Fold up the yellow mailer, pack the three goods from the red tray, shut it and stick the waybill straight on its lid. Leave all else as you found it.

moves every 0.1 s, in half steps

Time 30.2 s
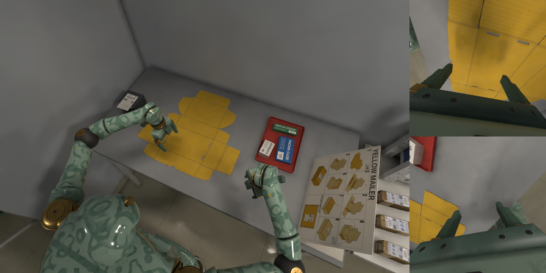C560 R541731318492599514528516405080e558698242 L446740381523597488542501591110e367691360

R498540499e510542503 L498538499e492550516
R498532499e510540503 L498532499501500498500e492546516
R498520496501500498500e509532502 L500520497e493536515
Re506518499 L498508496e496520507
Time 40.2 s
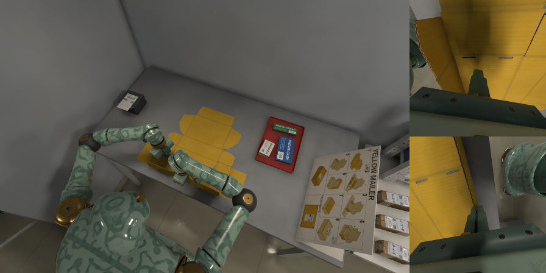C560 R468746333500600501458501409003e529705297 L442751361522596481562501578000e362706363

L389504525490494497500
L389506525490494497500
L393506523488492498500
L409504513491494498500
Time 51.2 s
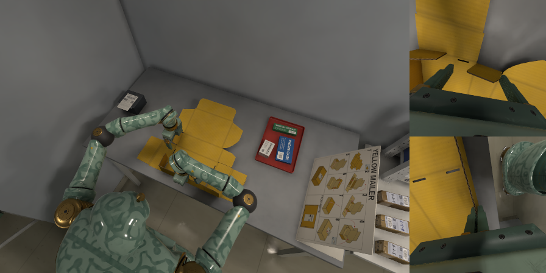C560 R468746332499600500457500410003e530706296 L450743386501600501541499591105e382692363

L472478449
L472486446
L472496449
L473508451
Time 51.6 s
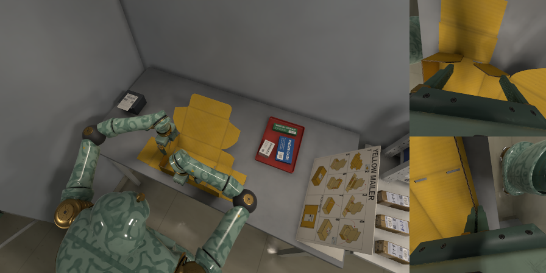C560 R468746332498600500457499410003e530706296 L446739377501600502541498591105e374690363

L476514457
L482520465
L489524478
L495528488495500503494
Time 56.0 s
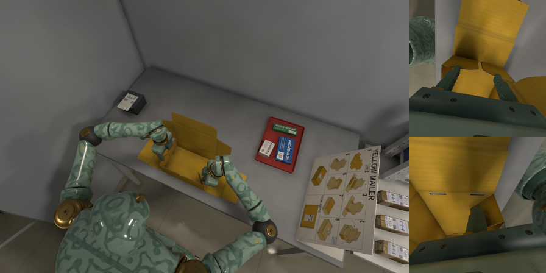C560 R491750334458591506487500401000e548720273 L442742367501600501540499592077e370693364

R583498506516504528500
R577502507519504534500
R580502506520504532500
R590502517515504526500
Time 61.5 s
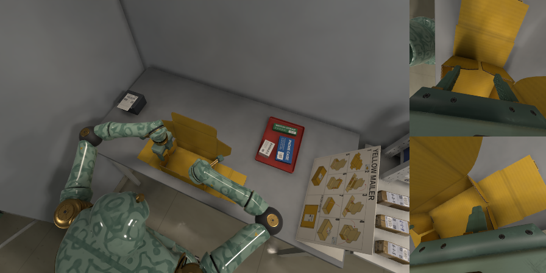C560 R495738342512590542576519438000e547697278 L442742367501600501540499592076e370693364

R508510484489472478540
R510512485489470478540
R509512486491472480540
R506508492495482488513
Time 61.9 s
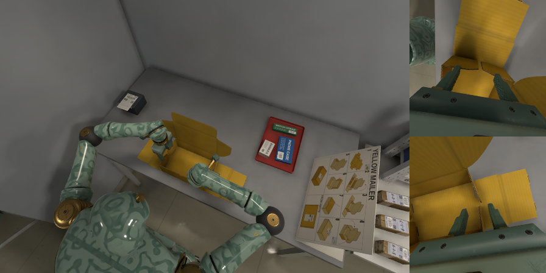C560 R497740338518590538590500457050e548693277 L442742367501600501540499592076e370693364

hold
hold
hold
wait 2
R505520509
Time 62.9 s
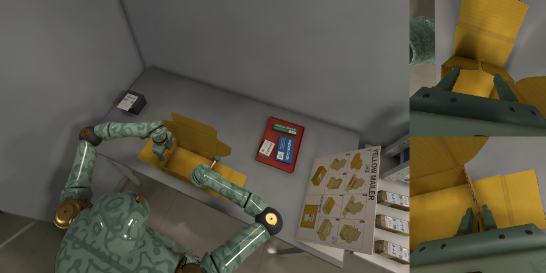C560 R499750342518591538590500457023e548698278 L442742367501600501540499592077e370693364

R501540521
R501524514
R501510506
hold
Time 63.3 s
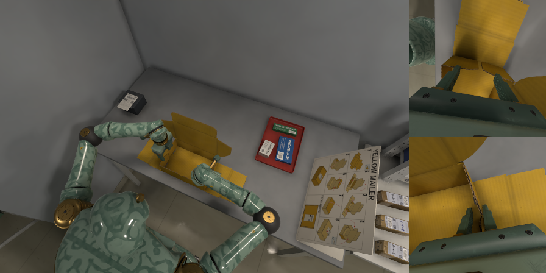C560 R499754344518591538591500458023e547702279 L442742367501600501540499592077e370693364

R500502503500500500478
hold
hold
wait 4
R500510503
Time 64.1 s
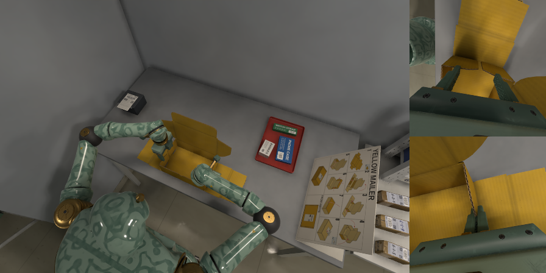C560 R499754344518590539590500457003e547702279 L442742367501600501540499592077e370693364

R500518503
hold
hold
R503520503 L501510506499502502500
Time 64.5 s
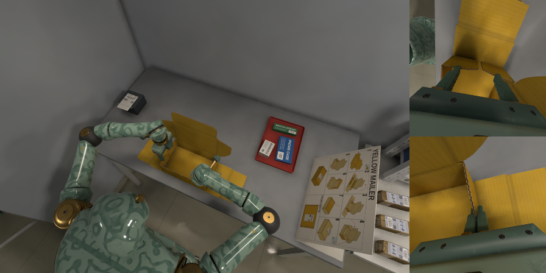C560 R499754344518590539590500457003e547702279 L442742367501600501540499592077e370693364

L498496506498504499500
R503518503 L491488508499512494500
L484484510500522487482
L478486511500530484500
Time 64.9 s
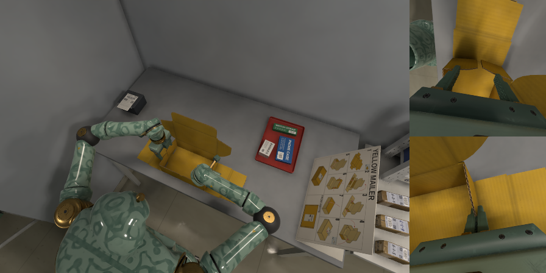C560 R499754344518590539591500458003e547702279 L440740368504600501546498589078e366692363

L476490514501532483500
L474490512501534483500
L473490511501534483500
L474492512501534483500
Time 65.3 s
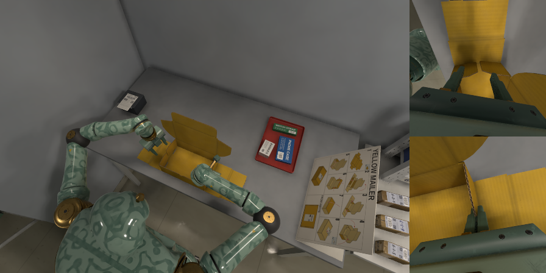C560 R499754344518590539591500458003e547702279 L434737370518598499567489573060e354694361

L473494514501534483500
L470494514504534485500
L468496517507534485500
L468500520510534488500
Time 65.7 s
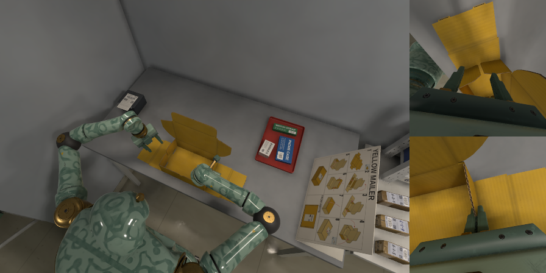C560 R499754344518590539591500458003e547702279 L427735373528596496581478554060e344696358

L465502520512534489460
L465504520513534490460
L465504523516534490460
L465504523516534490473
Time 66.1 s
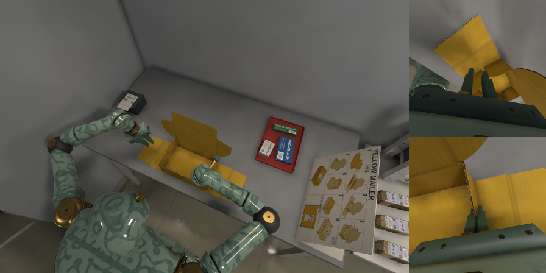C560 R499754344518590539591500458003e547702279 L420736377535594498590467529018e335698354

R503518503499500502500 L465504523513532490500
R504518501505500512500 L464504522513532490500
R506518499511500525500 L464506522515534491500
R506518499509500520500 L467506522516534490500
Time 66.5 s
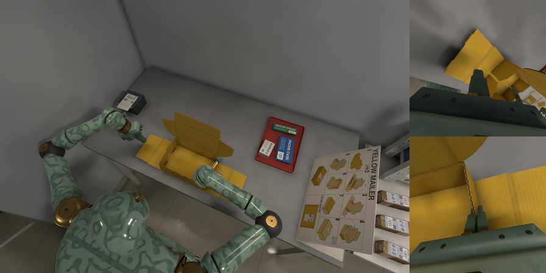C560 R499754344510590542590510458003e549705274 L412737381541591498591459503000e328699349

R504518501 L465508520516534490500
L461518522515534491500
L460530524515532491500
R502518501500500503500 L461546522515532491500
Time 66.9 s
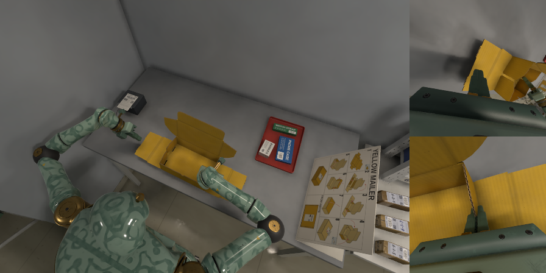C560 R500754344508590544590513458003e550706273 L404740386547588497586454476000e322701344

L465560520512530492500
L484560510506520489500
L506550499501510486500
L527536489494506479500
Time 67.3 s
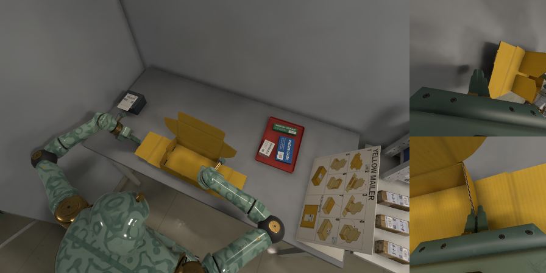C560 R500754344507590544590514458003e551706272 L399751388552585494577450461000e319704342

L542524483487504471500
L549516481485502467500e505514504
L548510480485502464500
L547506481485502464500
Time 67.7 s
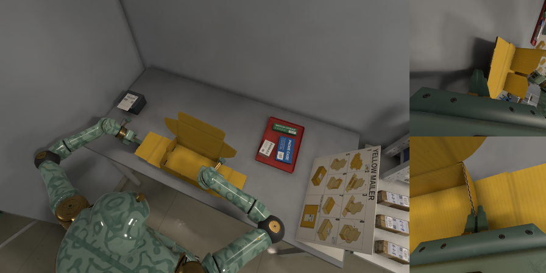C560 R500754344507590544589514458003e551707272 L409756383570569485562430464000e320708342

L542506483485502467500
L527504489491502480500
hold
hold
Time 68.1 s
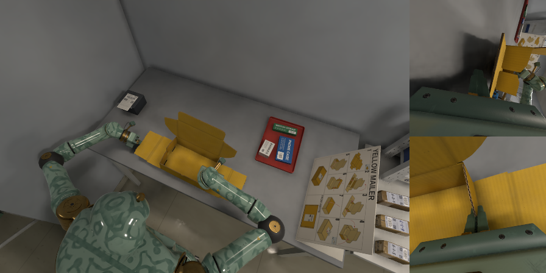C560 R500754344507590544589514458003e551707272 L415756381580556480549419469000e321711343

hold
R499510504493500486500 L511480496
R496504505488500474500 L523460491500500500513
R497502503489498478500 L531454487
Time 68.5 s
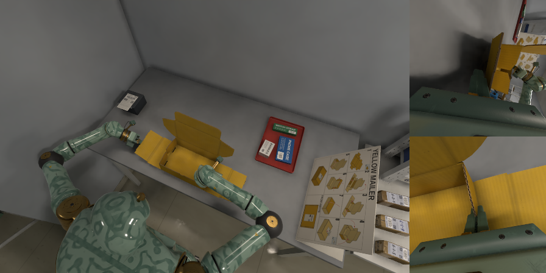C560 R499754344514590540590505457003e548704277 L417753380580556480549419469000e321711343

R500502500 L538456482500502500540
L549454478500500500540
L555454478501500498526
R500504497 L556454476504498498500
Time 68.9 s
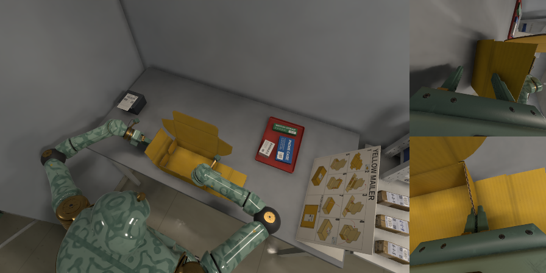C560 R499754344518590540591501458003e547702279 L425744377580557480549419469065e324709346

L558456473506498499494
L557474472509496502500
L555498471511494509503
L548516470516494518500
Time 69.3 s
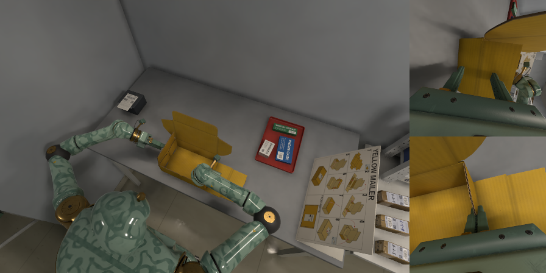C560 R499754344518590539591500458003e547702279 L438738371579560486552422465063e329707350

L541522469521494525497
L529522474521492531500
L518520484520492532494
L508516494519492534500e548462524
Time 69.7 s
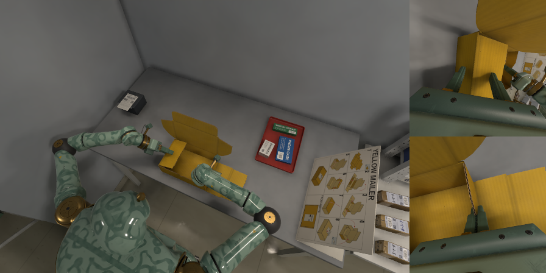C560 R499754344518590539591500458003e547702279 L445741366566575500568440458055e338702356

L504516498518494535496e551458524
L500514500518494535500
L499516502518494535496
L499516504519492534500
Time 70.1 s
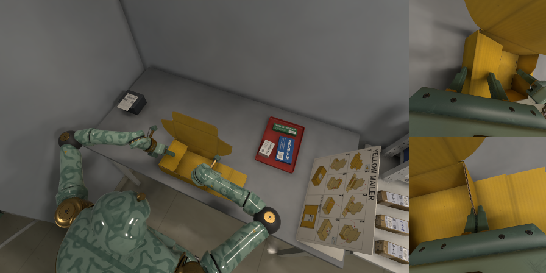C560 R499754344518590539591500458003e547702279 L446744366546588513582464455047e349694360

L499518504519492534496
L499524507520494535500
L499530507520494532500
L501534508517494524500
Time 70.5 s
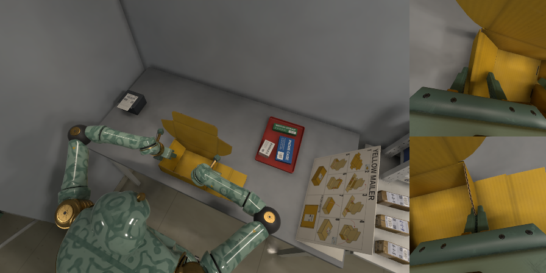C560 R499754344518590539591500458003e547702279 L446748367524593528589490456044e363687362

L500536510514496517500
L501536511
L502530510506500502500
L496518507
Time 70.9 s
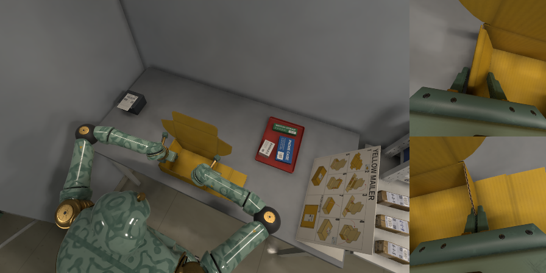C560 R499754344518590539591500458003e547702279 L446755369516593534591500458044e369688363

L493506505503500500488
L489502507500500500500
L488500505500500500488
L488500505
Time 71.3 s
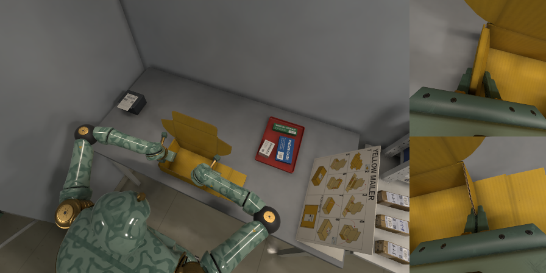C560 R499754344518590539591500458003e547702279 L445756370518592535590499457025e366689363

L488502505
hold
hold
L493502502500498503490
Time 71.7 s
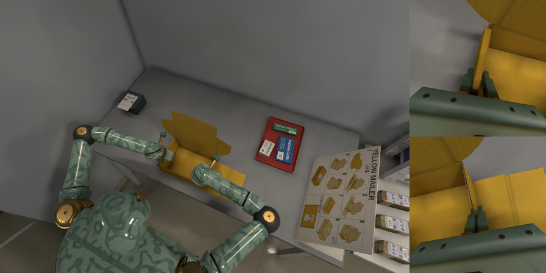C560 R499754344518590539591500458003e547702279 L444756371518592535590499457022e365689363

L493502502500498503490
L497504500503500503491
L499504502503500503492
L500504500502500501495
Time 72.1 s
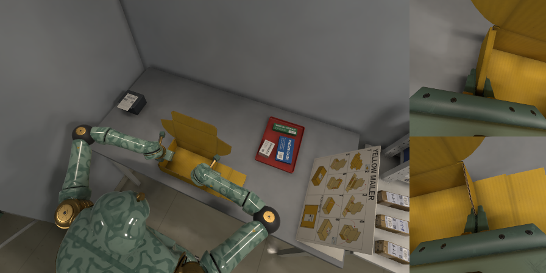C560 R499754344518590539591500458003e547702279 L443756371517592535591499458009e365689363

L501504498502500501495
hold
hold
L503512500
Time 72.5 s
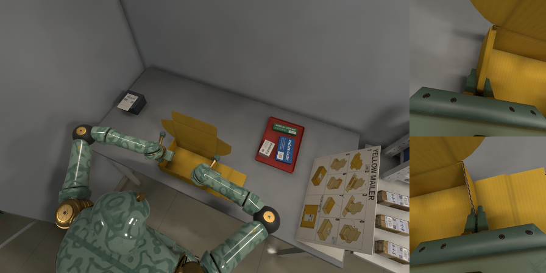C560 R499754344518590539591500458003e547702279 L443756371516592535591500458009e365689363

L503518500
L501526498
L501532498
hold
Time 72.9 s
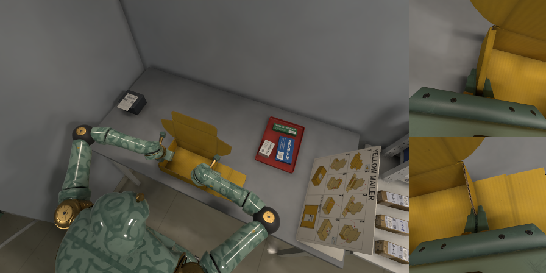C560 R499754344518590539591500458003e547702279 L443756371516592535591500458009e365689363

hold
L500534500
L500536500
hold
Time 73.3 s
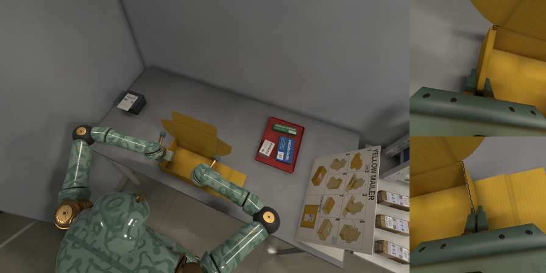C560 R499754344518590539591500458003e547702279 L443756371516592535591500458009e365689363

hold
L503534500
hold
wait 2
R502502501498500499528
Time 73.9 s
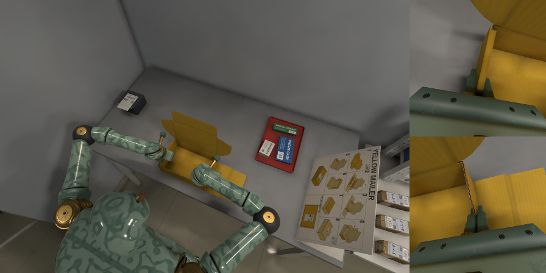C560 R499754344518590539591500458003e547702279 L443756371516592535591500458009e366689363

L501530498
R501494498 L501524498
R494458485 L501518498
R487424471500500503500 L501514498
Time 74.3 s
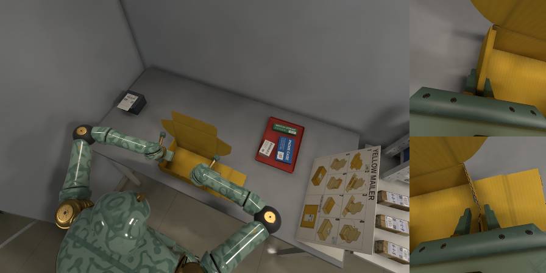C560 R498748342518590538591500458031e547700279 L443756371516592536591500458009e365689363

R491424470501500506500
R502444476500500510500
R522464479499498520500
R541476479500496528500
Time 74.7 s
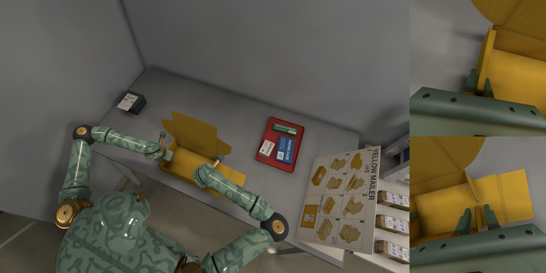C560 R501737336508592539591509459031e551695273 L443756371516592535591500458009e365689363

R562486476499498536500
R573492472498502537500 L501514498500500497500
R585498469494508536500 L499514502493500486500
R592502470492512535470 L495514503488500474500
